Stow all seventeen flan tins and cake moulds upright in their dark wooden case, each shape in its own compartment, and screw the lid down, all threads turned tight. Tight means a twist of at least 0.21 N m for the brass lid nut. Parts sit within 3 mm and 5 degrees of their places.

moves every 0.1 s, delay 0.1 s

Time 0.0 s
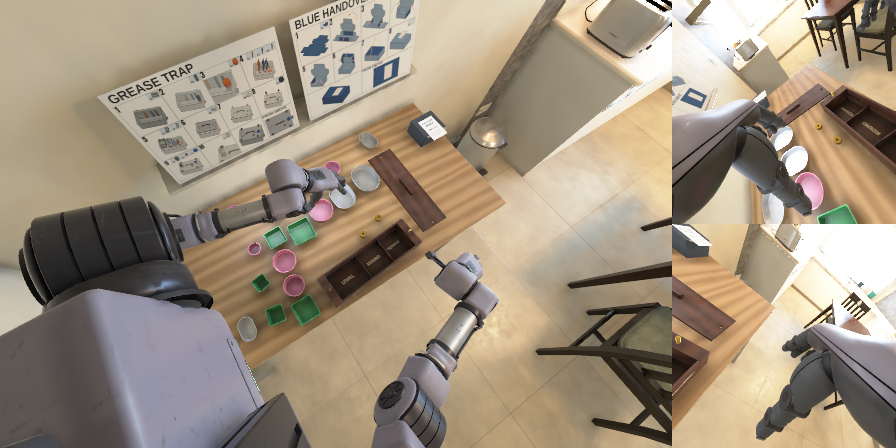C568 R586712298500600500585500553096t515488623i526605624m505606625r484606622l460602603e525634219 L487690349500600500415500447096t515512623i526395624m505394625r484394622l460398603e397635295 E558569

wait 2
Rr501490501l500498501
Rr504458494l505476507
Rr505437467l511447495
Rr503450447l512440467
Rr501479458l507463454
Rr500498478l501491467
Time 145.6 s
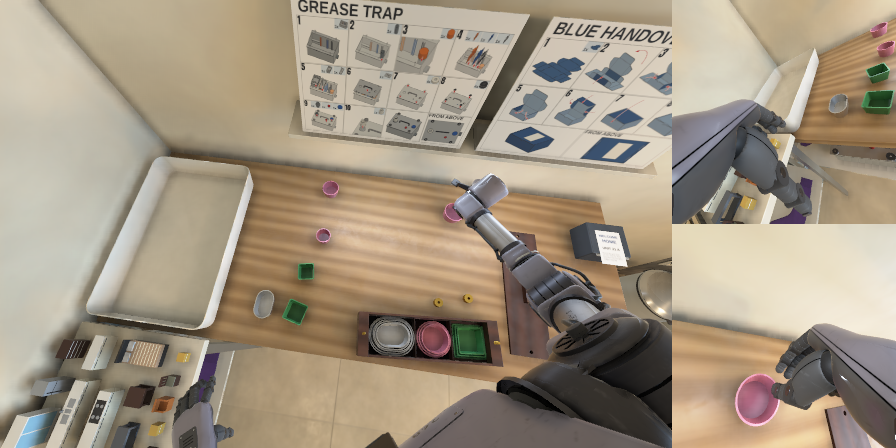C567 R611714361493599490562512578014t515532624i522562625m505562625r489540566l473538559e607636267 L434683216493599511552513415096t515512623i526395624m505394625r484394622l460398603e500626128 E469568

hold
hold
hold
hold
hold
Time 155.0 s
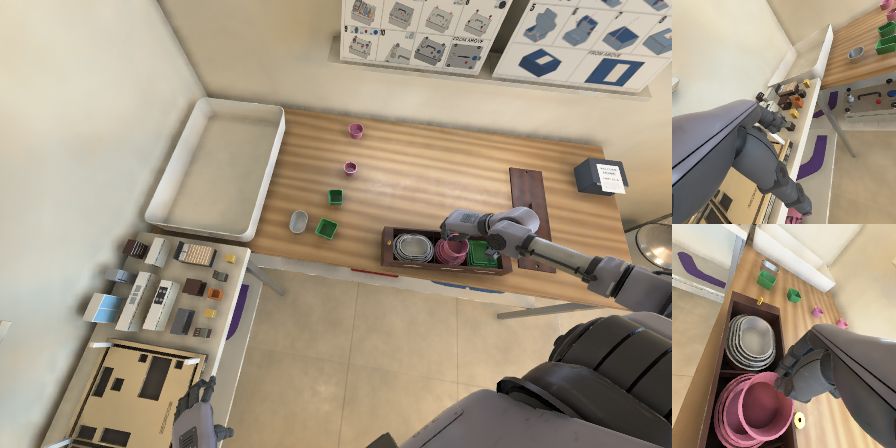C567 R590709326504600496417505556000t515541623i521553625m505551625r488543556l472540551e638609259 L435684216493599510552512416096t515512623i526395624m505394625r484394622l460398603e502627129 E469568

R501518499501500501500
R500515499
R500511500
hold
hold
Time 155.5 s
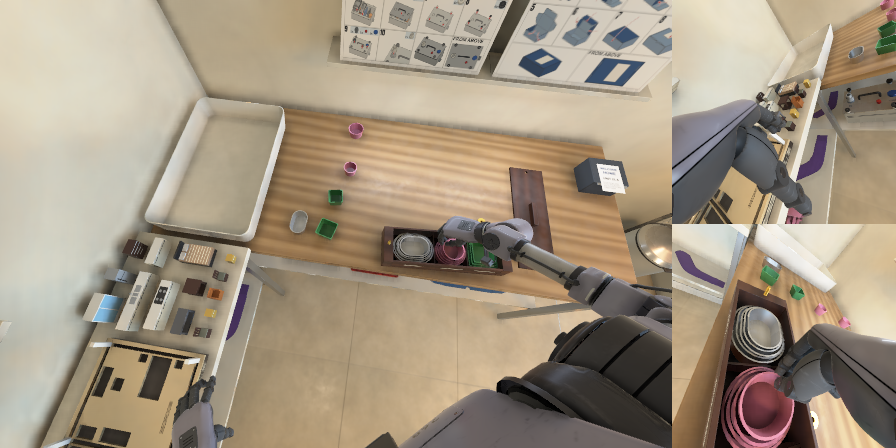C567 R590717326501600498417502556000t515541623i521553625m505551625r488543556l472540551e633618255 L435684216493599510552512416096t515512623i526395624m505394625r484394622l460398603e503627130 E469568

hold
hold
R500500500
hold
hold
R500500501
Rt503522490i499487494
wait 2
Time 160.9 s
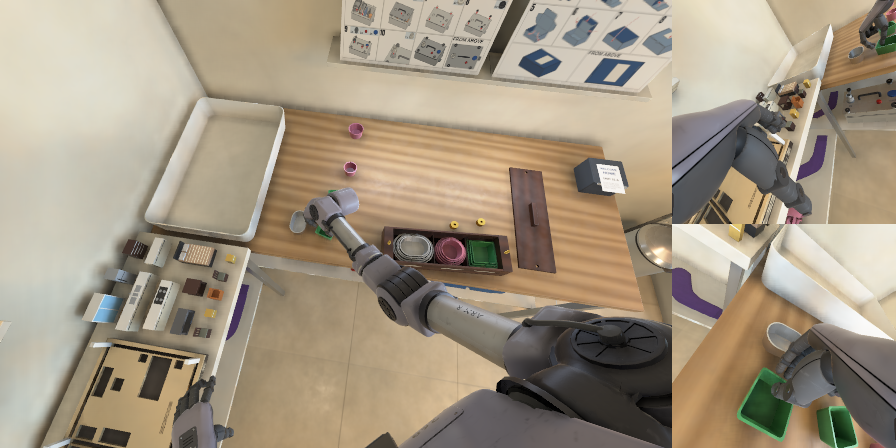C567 R485725344511599495409512539013t515533625i522561625m505561625r489540566l473538559e535643272 L435684216493599511552512416096t515512623i526395624m505394625r484394622l460398603e502627129 E469568

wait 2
Rt500503499m500499500
Rt500506499i500496500m500496500
Rt500505500
Ri500496500m500496500
Rt500503500i500496500m500496500
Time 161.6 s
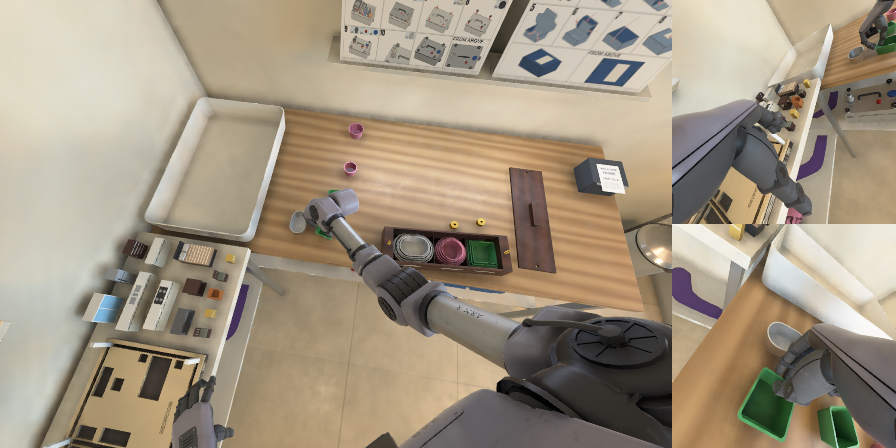C567 R485725344511599496409512539005t515538624i521558625m505557625r489540566l473538559e535643272 L435684216493599510552512416096t515512623i526395624m505394625r484394622l460398603e502627129 E469568

Rt500504500i500496500m500496500
Rt500505500i500496500m500495500
Rt500499500i500495500m500501500
Rt501509497i500497499m500496498r500500499
Rt502519492i499493496m500492495r500500497l500500497
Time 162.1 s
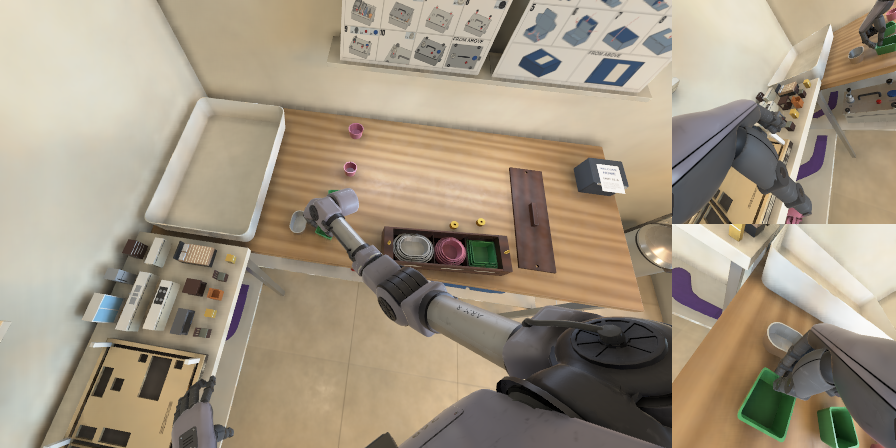C567 R485725344511599496409512539000t515539625i521554626m505554626r489540566l473538559e535643272 L435684216493599511552512416096t515512623i526395624m505394625r484394622l460398603e502627129 E469568

R501498500t504527488i499490495m500488494
R501486500i499488495r500500497
R503472500500499500500t503524489r500500497l500500498
R511458498500497500500i499487494l500500498
R522451496500497500500r500500497l500500498
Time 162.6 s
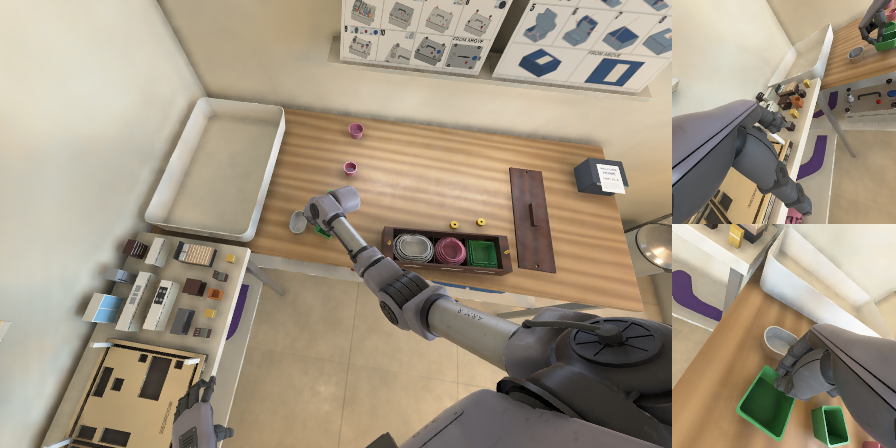C567 R486717343511599496408512538000t515542624i521554625m505553625r489540561l473538556e538646268 L435684216493599510552512416096t515512623i526395624m505394625r484394622l460398603e502627129 E469568

R538453493500497500500
R551463490499496500500i499488495r500501497l500501498
R560478489499495500500
R564489488499494500500
R567496487499494500500r500501498l500501498
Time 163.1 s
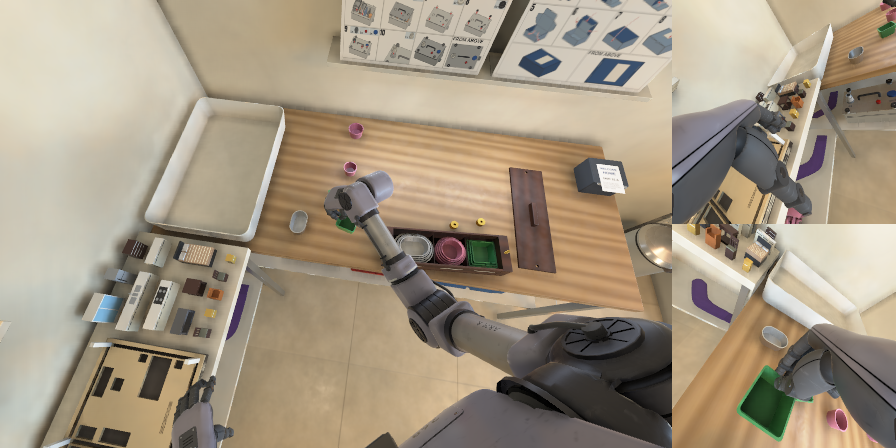C567 R506698340511599497406511532000t515542624i521554625m505553625r488541558l473539553e555651262 L435684216494599511552512416096t515512623i526395624m505394625r484394622l460398603e502627129 E469568

R567499487499494500500
R566500488499493500500
R566500488499493500500
R566500488499493500500
R567500487499493500500
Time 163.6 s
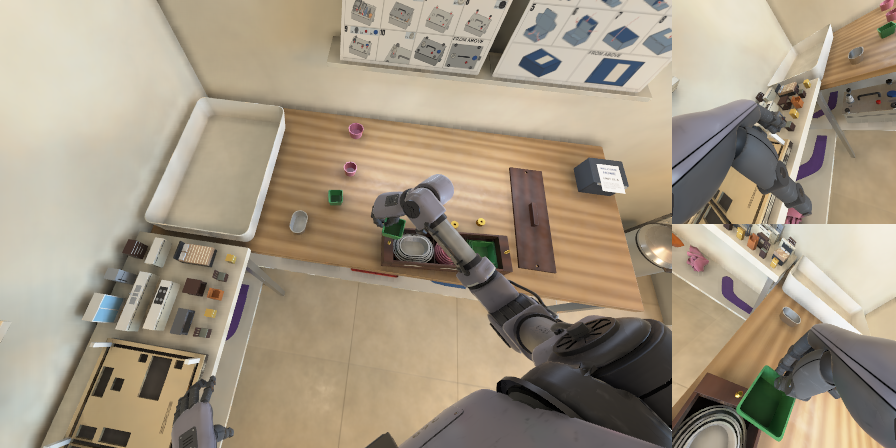C567 R545697332511599498403511520000t515542624i521554625m505553625r488542556l472539551e606641261 L435684216494599511552512416096t515512623i526395624m505394625r484394622l460398603e502627129 E469568

R566500487499494500500
R568500487499494501500
R568500487499494501500
R566500488500495500500
R557501490500496500500
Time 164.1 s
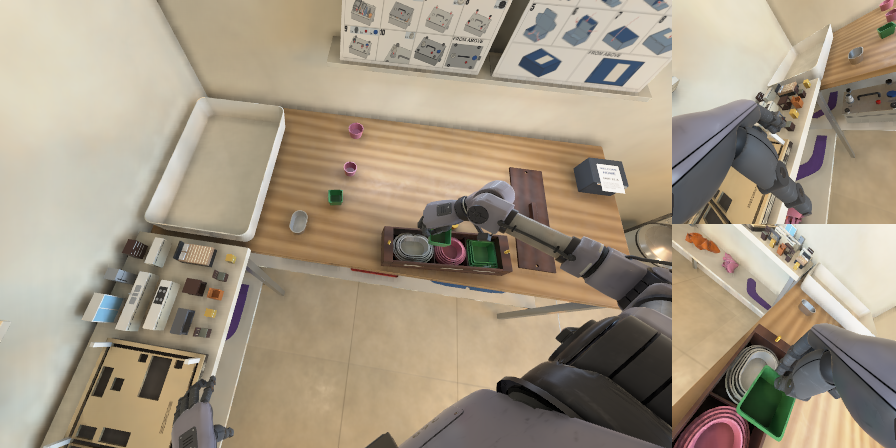C567 R580697325511599499401511508000t515542624i521554625m505553625r488542556l472539551e639599272 L435684216494599511552512416096t515512623i526395624m505394625r484394622l460398603e502627129 E469568

R548502491499497500500
R546502491499497500500
R549505491499497500500
R550510492500498500500
R537514492500498501500
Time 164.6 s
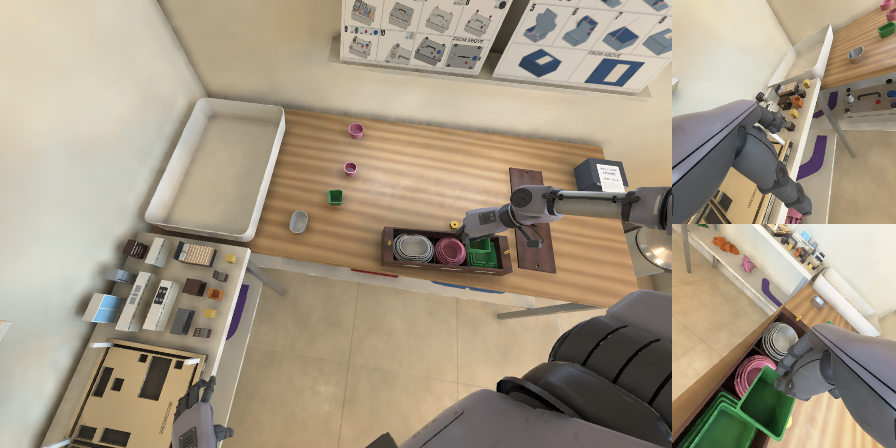C567 R604699322511599500401511503000t515542624i521554625m505553625r488542556l472539551e638579285 L435684216494599511552512416096t515512623i526395624m505394625r484394622l460398603e502627129 E469568

R522515494
R509511497499499500500
R503505499
hold
R501500500500500499500
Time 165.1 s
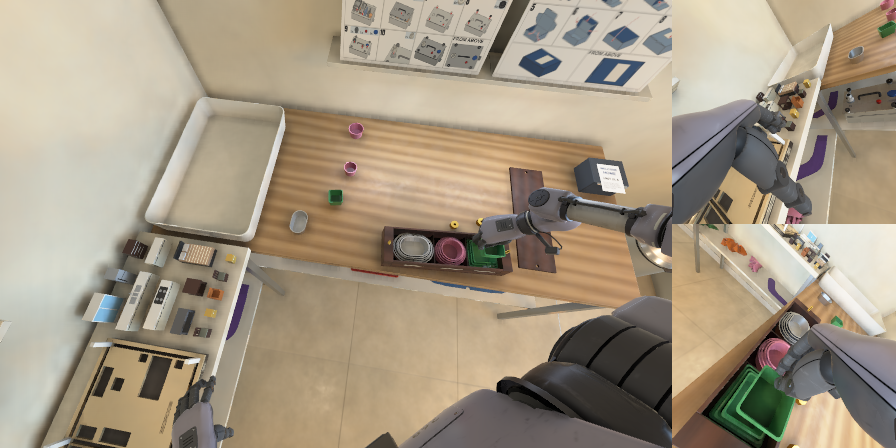C567 R615705319510599500401510500000t515542624i521554625m505553625r488542556l472539551e641588277 L435684216493599510552512416096t515512623i526395624m505394625r484394622l460398603e502627130 E469568

hold
hold
hold
R501508499501500503500
R501517499501499507500
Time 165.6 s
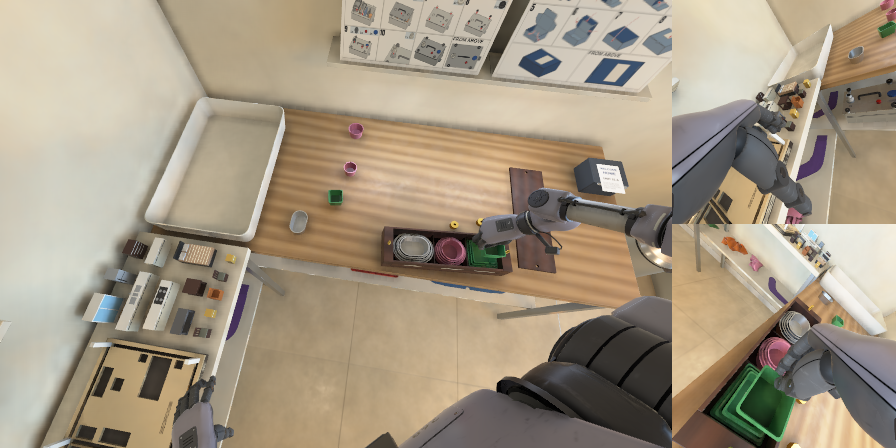C567 R615705319511599500401511500000t515542624i521554625m505553625r488542556l472539551e641588277 L435684216493599511552512416096t515512623i526395624m505394625r484394622l460398603e502627129 E469568

R500523498501499507500t504523489i499487494r500501500l500501500
R500524499
R501521500
R500516500500500500500
R500508500
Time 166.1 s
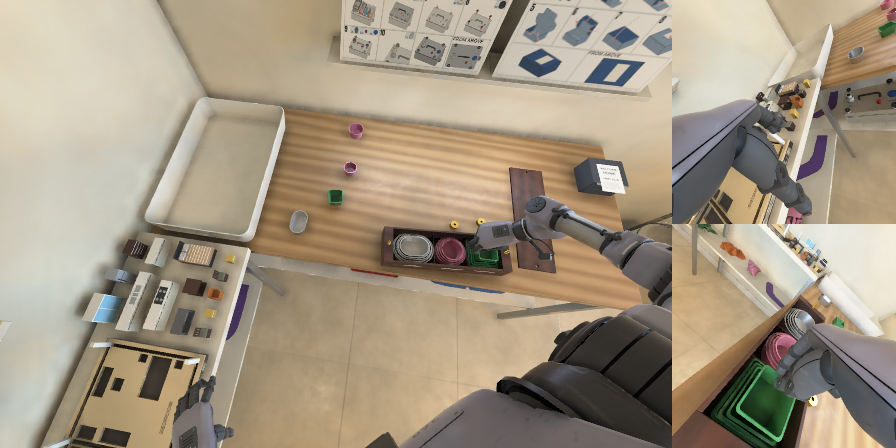C567 R616715319503600501400503499000t515542624i521554625m505553625r488543556l472540551e637607268 L435684216493599510552512416096t515512623i526395624m505394625r484394622l460398603e503627130 E469568

R500503500
hold
hold
R500500501500499500500
R499500501
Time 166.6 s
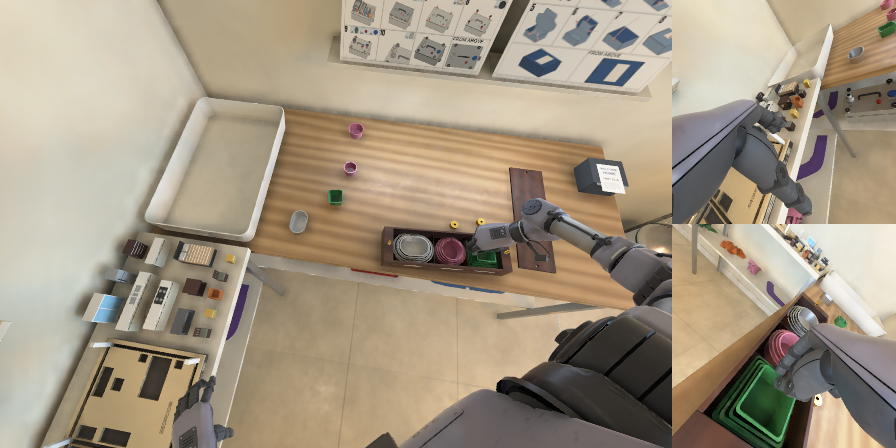C567 R615717319503600501400503499000t515542624i521554625m505553625r488543556l472540551e635610267 L435684216493599510552512416096t515512623i526395624m505394625r484394622l460398603e502627129 E469568

R499500501500499500500
hold
R500499500
hold
hold
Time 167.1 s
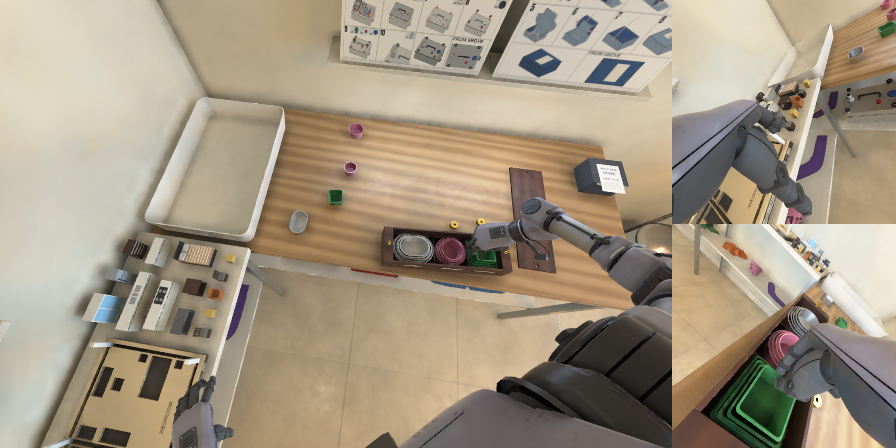C567 R615717319503600501400503498000t515542624i521554625m505553625r488543556l472540551e635610267 L435684216493599510552512416096t515512623i526395624m505394625r484394622l460398603e502627129 E469568

Rt502517493i499490496m500492496
Rt501506498i500496499m500497499
Rt500499500i500501500m500501500
hold
Ri500501500m500501500
Rt500500499i500501500m500501500
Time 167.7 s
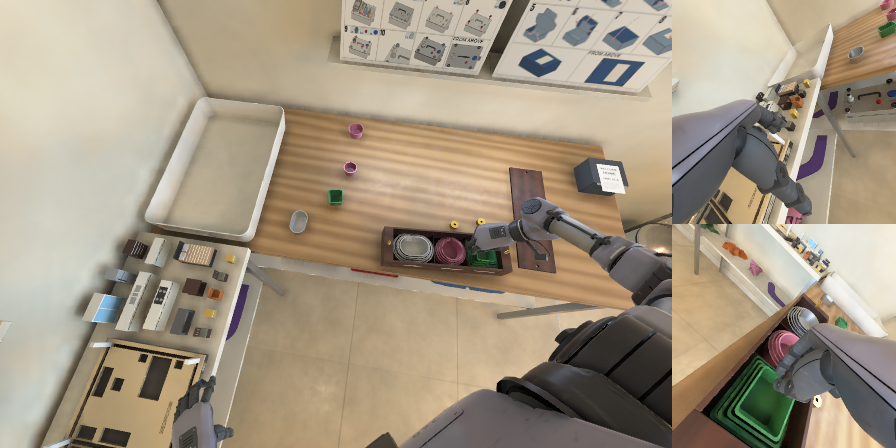C567 R615717319503600501400503498001t515539624i521556625m505554625r488543556l472540551e635610267 L435684216493599510552512416096t515512623i526395624m505394625r484394622l460398603e502627129 E469568

Rt500498500i500503500m500503500
Rt500494500i501506500m500507500r500499503l500499502
Rt500494500m500506500r500498506l500499504
Ri500503500r500497507l500499504
R500498500t500498500r500498506l500499505
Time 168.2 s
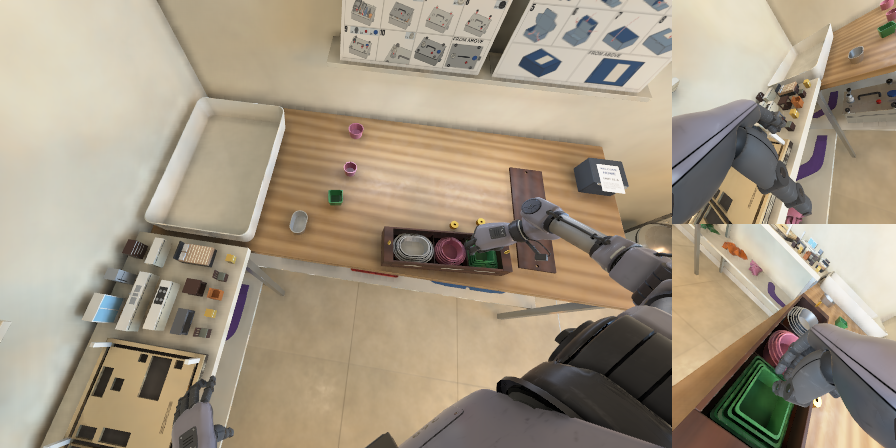C567 R615717319503600501400503498011t515535624i522561625m505561625r488542559l472539553e635610267 L435684216493599510552512416096t515512623i526395624m505394625r484394622l460398603e502627129 E469568

R499487500r500499504
R496476501l500499503
R483471503500501500500r500500502l500499502
R467473504r500500501
R449480504500502499500
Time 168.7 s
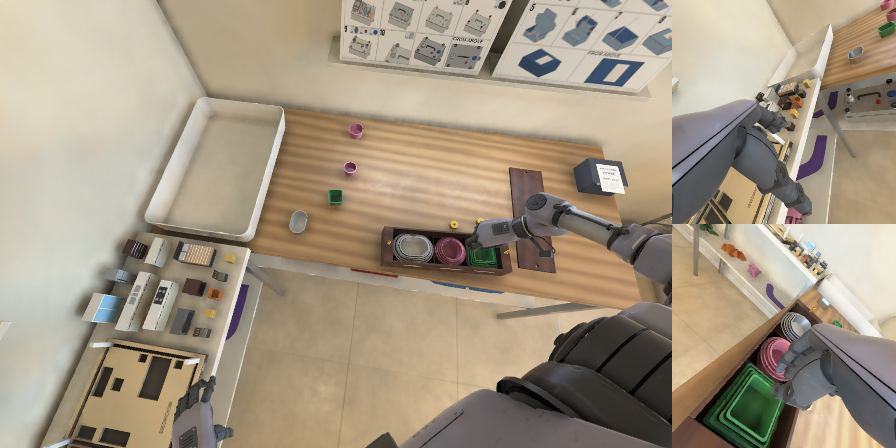C567 R612709320504600501400504499014t515533624i522562625m505562625r489540565l473538559e639598271 L435684216494599511552512416096t515512623i526395624m505394625r484394622l460398603e502627129 E469568

R438487506
R433493507500502500500
R432497508500503500500
R432499508500504499500
R432500509500504498500
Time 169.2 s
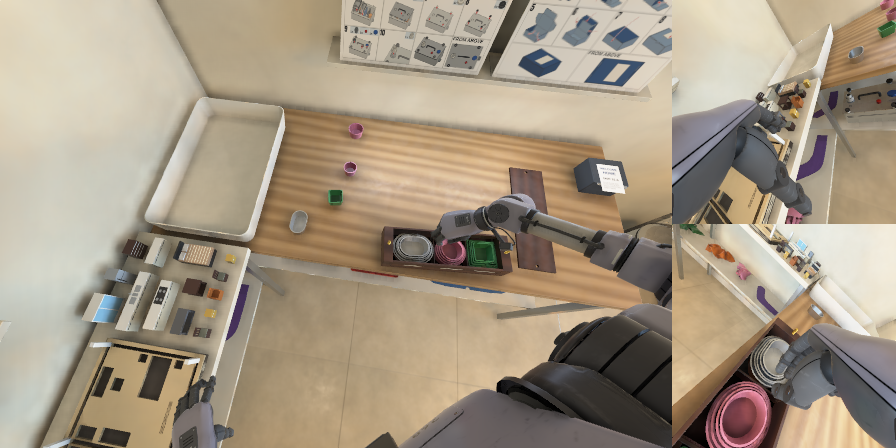C567 R578702323505600500400505503014t515533624i522562625m505562625r489540566l473538559e633615264 L435684216493599510552512416096t515512623i526395624m505394625r484394622l460398603e503627130 E469568

R432500509500504498500
R433500508501504498500
R433500508501504498500
R434500507500504498500
R434500508500504498500
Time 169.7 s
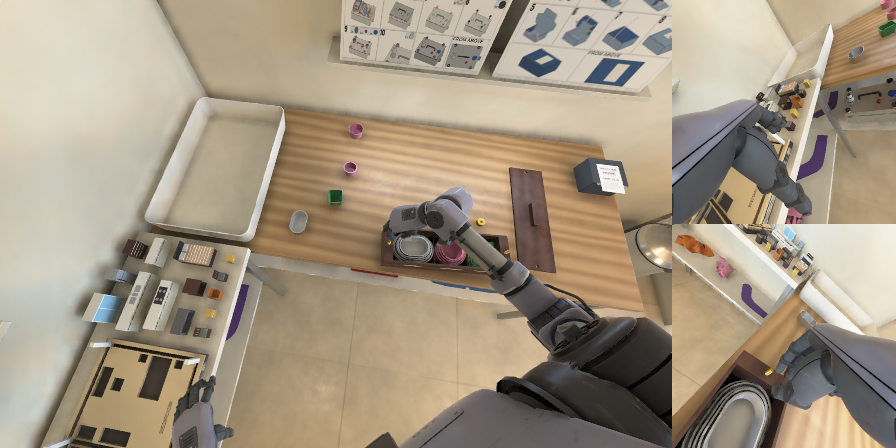C567 R542702327508600499401508510014t515533624i522562625m505562625r489540566l473538559e596647256 L435684216493599510552512416096t515512623i526395624m505394625r484394622l460398603e503627130 E469568

R432500508500503498500
R432503508500503498500
R433507507500503498500
R440514506
R450521505501501499500
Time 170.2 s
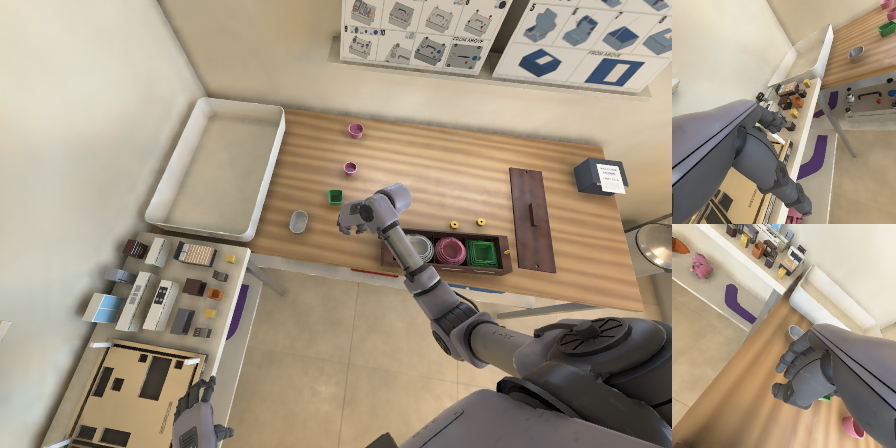C567 R507704330511599498402511516014t515533624i522562625m505562625r489540566l473538559e554652257 L435684216493599510552512416096t515512623i526395624m505394625r484394622l460398603e503627130 E469568

R468525504
R485524502501501500500
R496516501
R500506500
R501501500500500500500
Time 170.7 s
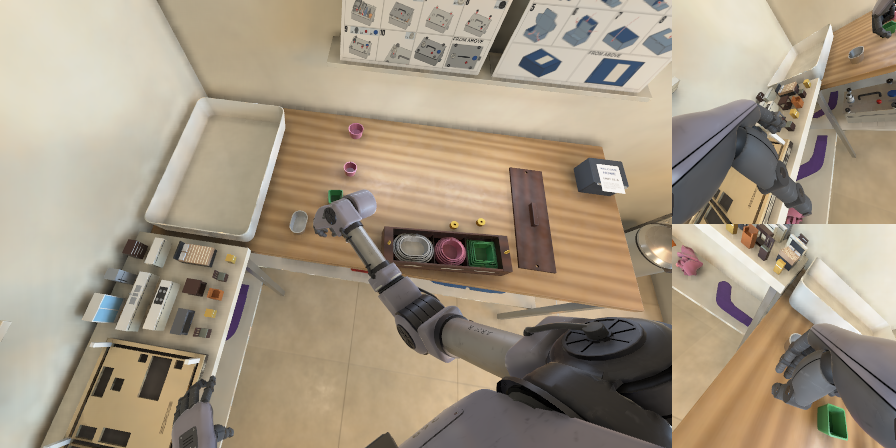C567 R495714332512599498402512517014t515533624i522562625m505562625r489540566l473538559e545650259 L435684216493599510552512416096t515512623i526395624m505394625r484394622l460398603e503627129 E469568

hold
hold
B501500500
R500500500 B507504500
B519512499
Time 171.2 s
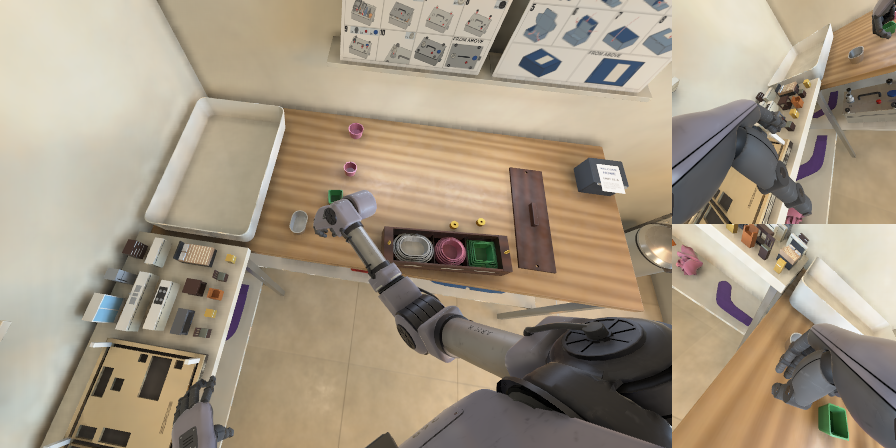C567 R495715332512599498402512517014t515533624i522562625m505562625r489540566l473538559e545650259 L435684216493599510552512416096t515512623i526395624m505394625r484394622l460398603e502627130 E469568

B532521499
B541528499
B547531499
B548532498
B544529498
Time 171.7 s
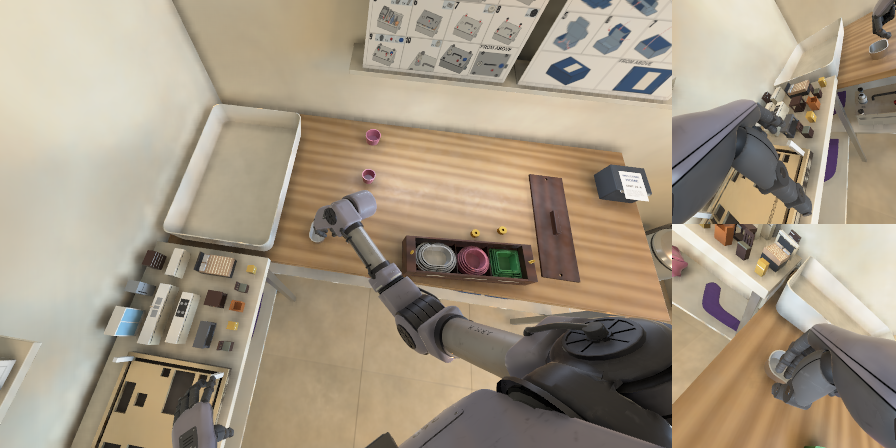C568 R495718329512599498402512519014t515533624i522562625m505562625r489540566l473538559e547653255 L434687214493599511551512415096t515512623i526395624m505394625r484394622l460398603e503630126 E469568

B535524499
B524516499
B511507500
hold
hold
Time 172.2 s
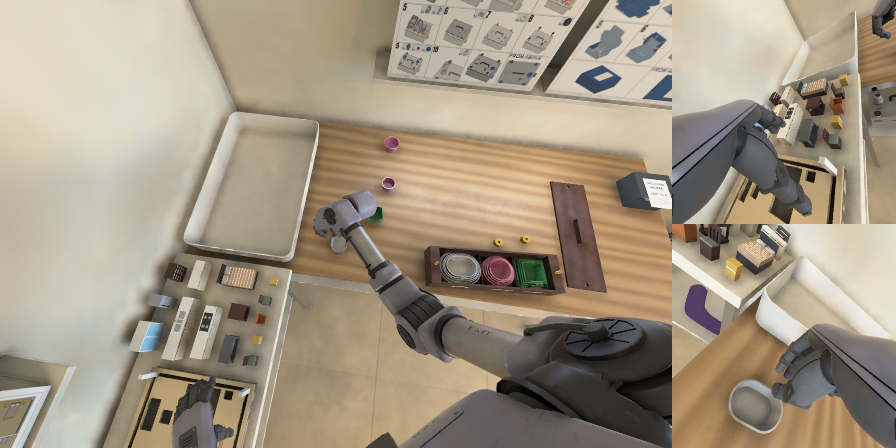C567 R492714332512599498402512518014t515533624i522562625m505562625r489540566l473538559e542650259 L431684216493599511552512415096t515512623i526395624m505394625r484394622l460398603e498627129 E469568

hold
hold
hold
hold
hold
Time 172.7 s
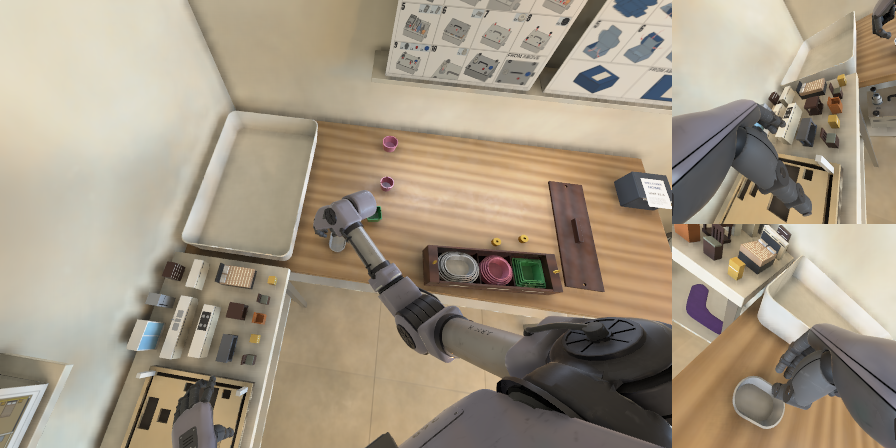C568 R491716330512599498402512519014t515533624i522562625m505562625r489540566l473538559e541651257 L430685215494599511551512415096t515512623i526395624m505394625r484394622l460398603e496628128 E469568

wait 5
R501507499
R501514498
R501519498
R500519499
R500517500
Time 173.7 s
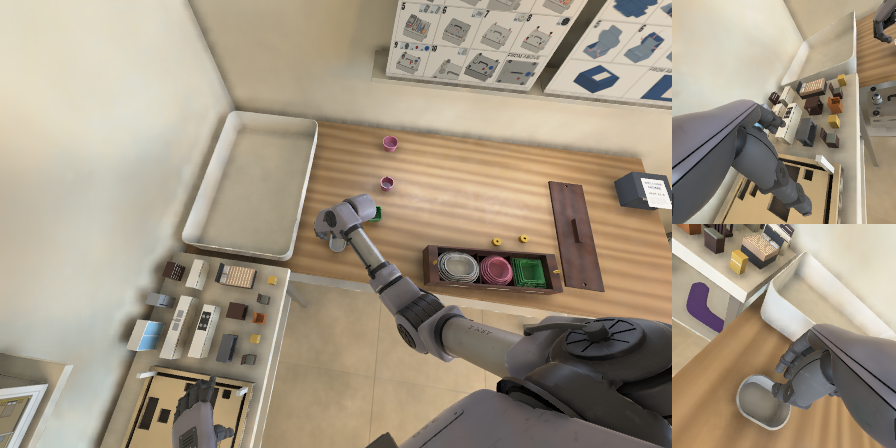C568 R491721330512599497402512519014t515533624i522562625m505562625r489540566l473538559e541651258 L430685215494599511551512415096t515512623i526395624m505394625r484394622l460398603e496628128 E469568

R500512500
R500507500
hold
hold
hold
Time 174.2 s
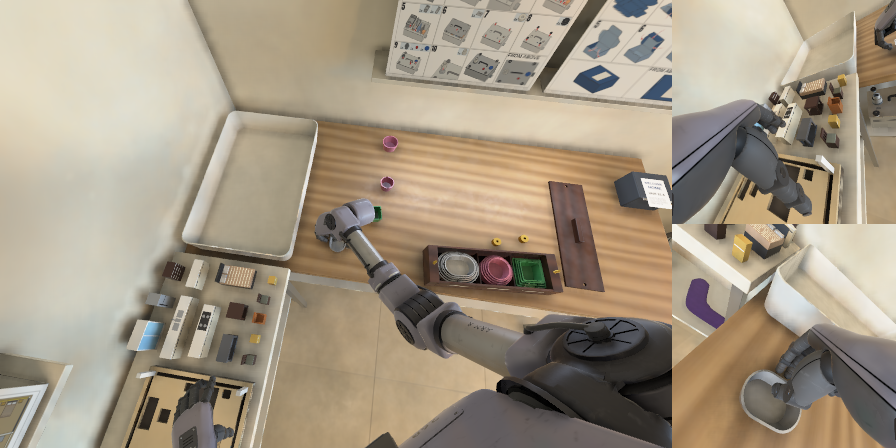C568 R491726330512599498402512519014t515533624i522562625m505562625r489540566l473538559e540651259 L430685215494599511551512415096t515512623i526395624m505394625r484394622l460398603e496628128 E469568

Rt500502500i500497500m500497500
Rt500504500i500496500m500495500
Ri500496500m500495500
Rt500503500i500495500m500495500
Rt500503500i500495500m500495500
Rt500503500i500495500m500495500
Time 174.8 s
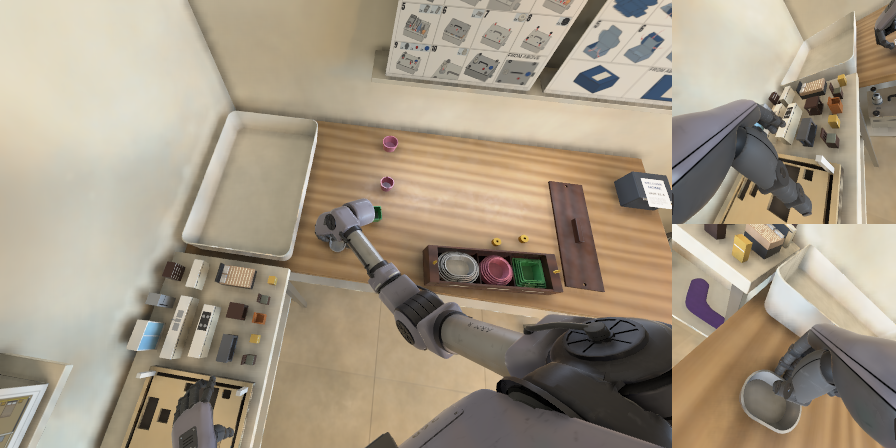C568 R491726330512599498402512519004t515537624i521556625m505555625r489540566l473538559e540651259 L430685215494599511551512415096t515512623i526395624m505394625r484394622l460398603e496628128 E469568

Rt500503500i500495500m500496500
Rt501503499i500498499m500498499
Rt502513495i500494497m500494496r500501498l500500498
Rt503522490i499491495m500490494r500500497
R500494500500501500500t503524490i499489495m500489494r500500497l500500497
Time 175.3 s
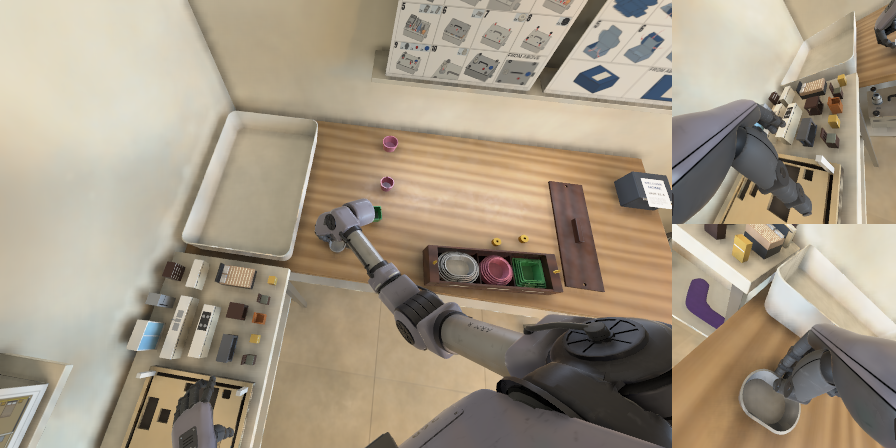C568 R491726330512599498402512518000t515539624i521553625m505552625r489540565l473538558e540651259 L430685215494599511551512415096t515512623i526395624m505394625r484394622l460398603e496628128 E469568

R501482500500503500500i499488495r500500497
R505468499500506500500r500500497l500500498
R511456498500509500500t502521490r500500497l500500498
R521453497500512500500i499487494r500500497l500500498
R533456495499515500500
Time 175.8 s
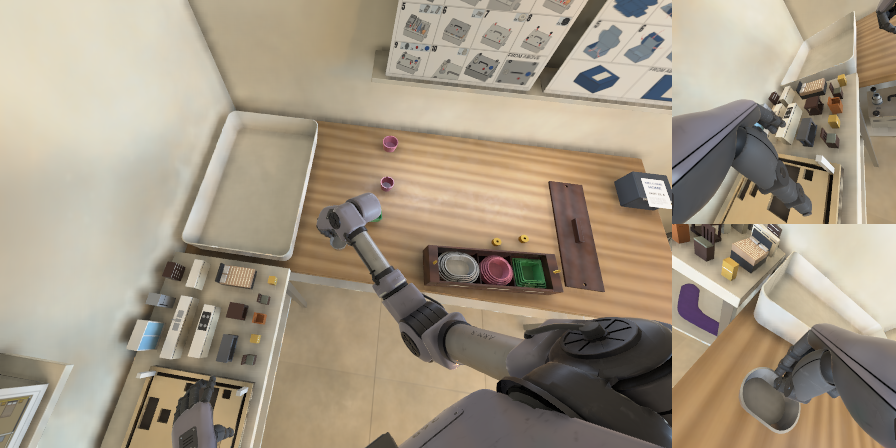C568 R494711329511599497405512528000t515541623i521553625m505552625r489540560l473538555e543652254 L430685215494599511551512415096t515512623i526395624m505394625r484394622l460398603e496628128 E469568

R544465493499516500500r500501497l500501498
R551476492499518500500
R554486491499520500500
R553494491499521500500i499488495r500501499l500501498
R554498491500522500500
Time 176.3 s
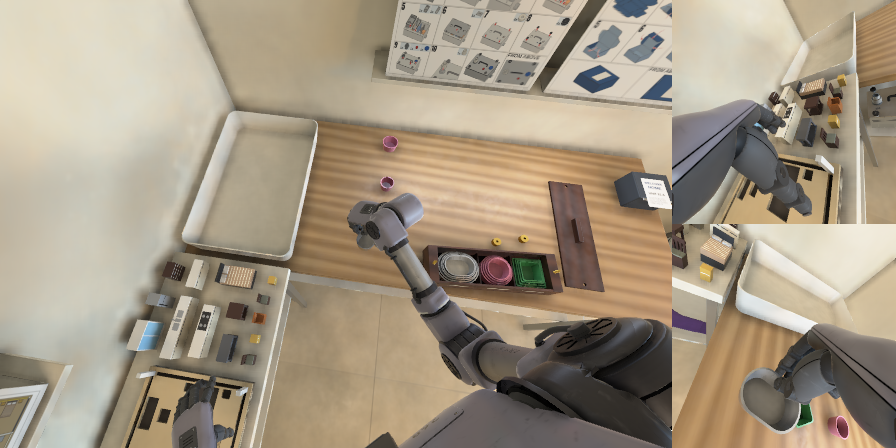C568 R521697324509599492421511560000t515540623i521553625m505551625r488541556l473539552e569655242 L430685215494599511551512415096t515512623i526395624m505394625r484394622l460398603e496628128 E469568

R555500491500522500500
R554501491500523500500
R552500492500523500500
R553501491500523500500
R553501491500522500500
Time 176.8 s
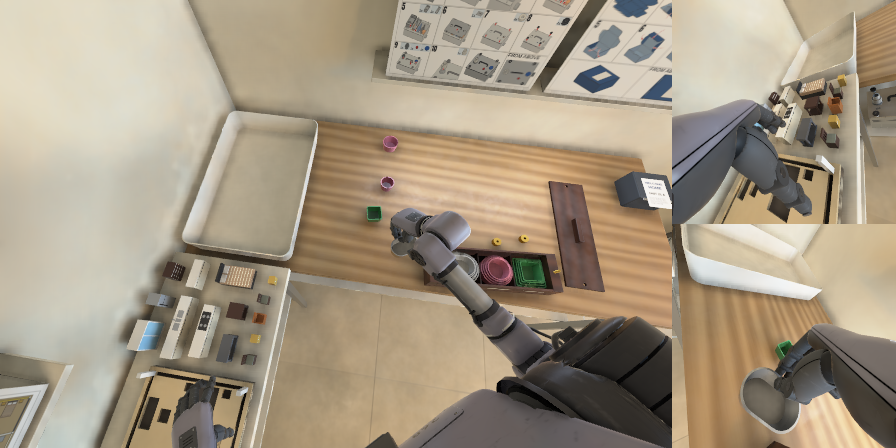C568 R547697320505599490449511585000t515540623i521553625m505551625r488542556l472539551e595647235 L430685215494599511551512415096t515512623i526395624m505394625r484394622l460398603e496628128 E469568

R555500491500521500500
R555500491500519500500
R556502491500518500500
R558504490500517500500
R555507490500515500500
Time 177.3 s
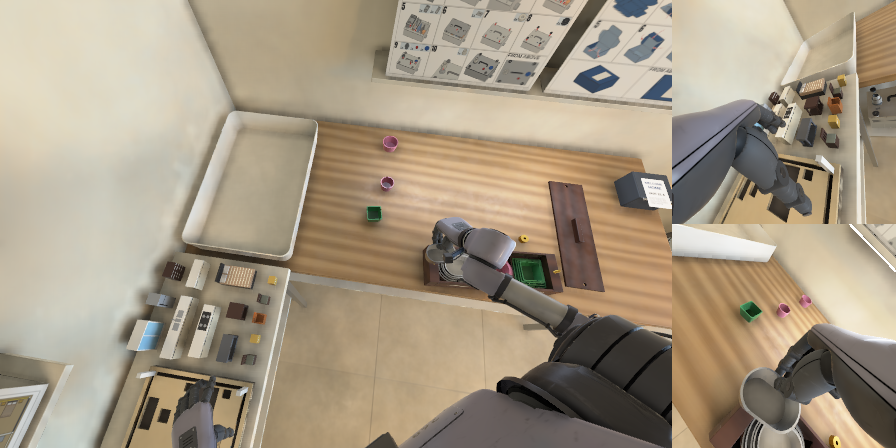C568 R576698315501599489482511598000t515540623i521553625m505551625r488542556l472539551e626623235 L430685215494599511551512415096t515512623i526395624m505394625r484394622l460398603e495628128 E469568

R549512492500512500500
R538516493500510500500
R524517496500507500500
R510514498500504500500
R504508499500502500500
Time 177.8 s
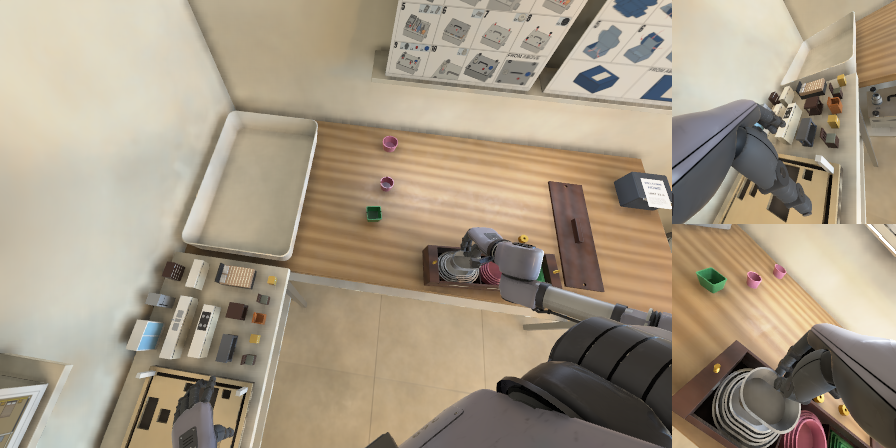C568 R596705311499599489500511599000t515540623i521553625m505551625r488542556l472539551e637607239 L430685215494599511551512415096t515512623i526395624m505394625r484394622l460398603e496628128 E469568

R502503500
hold
hold
hold
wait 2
R499506499505499500500
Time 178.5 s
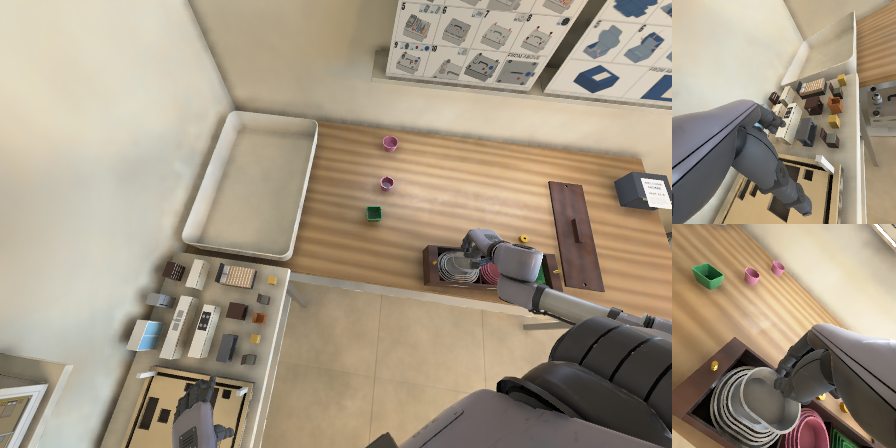C568 R596706311499599489501511599000t515540623i521553625m505551625r488542556l472539551e636608238 L430685215494599511551512415096t515512623i526395624m505394625r484394622l460398603e496628128 E469568

R499513498509497500500
R498519496508497500500
R499521498505498500500
R499518500
R500514500
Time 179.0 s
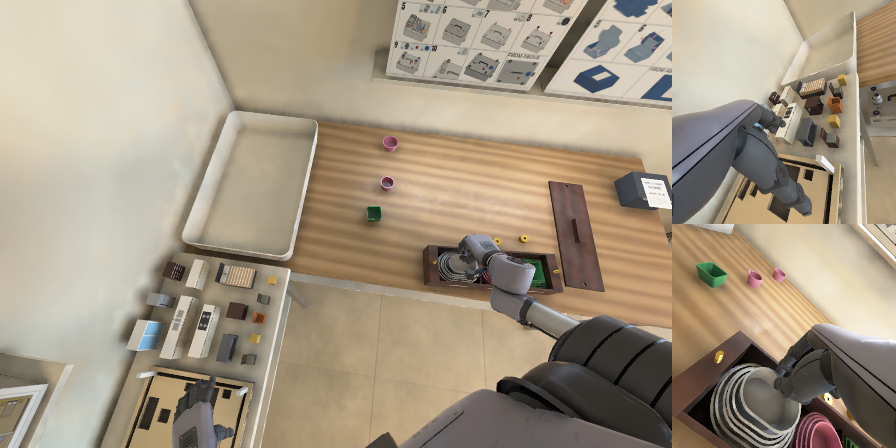C568 R596715311499600499497501600000t515540623i521553625m505551625r488542556l472539551e628620228 L430685215493599511551512415096t515512623i526395624m505394625r484394622l460398603e496628128 E469568

R500507500
hold
hold
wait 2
R500500499
hold
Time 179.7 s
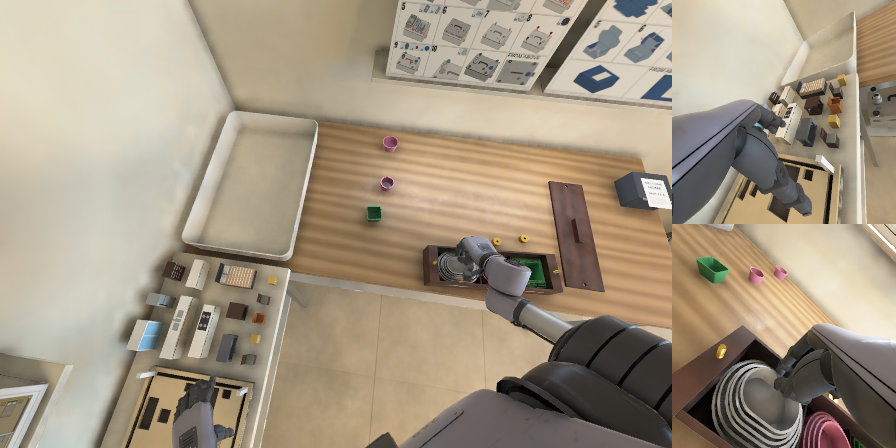C568 R596717311499600499497501600000t515540623i521553625m505551625r488542556l472539551e626622227 L430685215494599511551512415096t515512623i526395624m505394625r484394622l460398603e496628128 E469568

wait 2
Rt501511496i499493497m500495497
Rt500501500i500499500m500499500
Rt500499500i500501500m500501500
hold
Rt500500499i500502500m500501500
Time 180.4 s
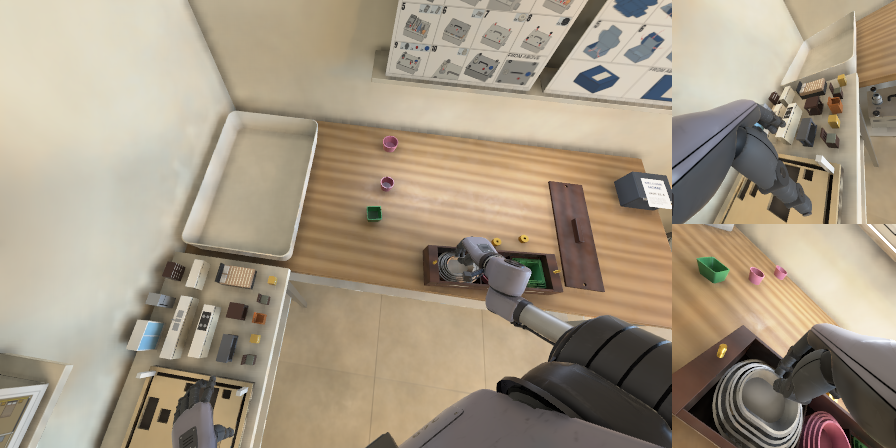C568 R596717310499600499497501600000t515538624i521553625m505552625r488542556l472539551e627621227 L430685215494599511551512415096t515512623i526395624m505394625r484394622l460398603e496628128 E469568

Ri500502500m500501500
Rt500496500i501506500m500506500
Rt500493500i501508500m500508500r500499505l500499504
Rt500494501i501507500l500498506
Rt500498501i500503500r500500506l500499506
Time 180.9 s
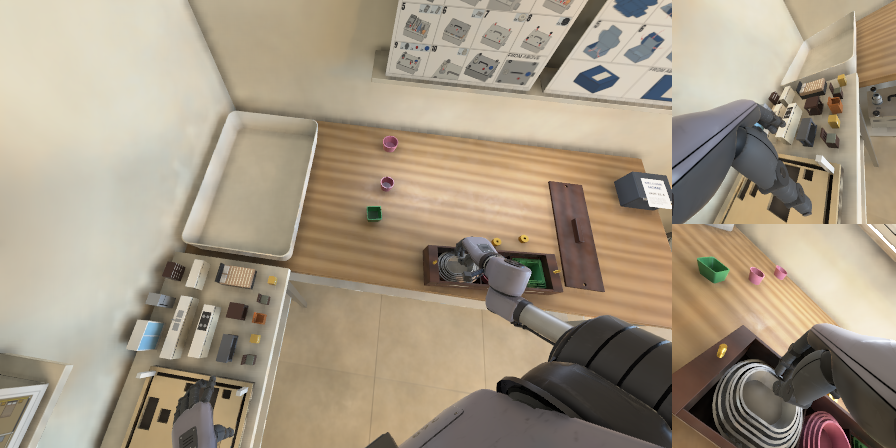C568 R596717310499600499497501600010t515534623i522559625m505558625r488542557l473539552e627621227 L430685215494599511551512415096t515512623i526395624m505394625r484394622l460398603e496628128 E469568

R498495501r500499505l500499504
R495487503i500499500r500499504l500500503
R487482511r500499503
R474483521499500500500
R460488530498500500500
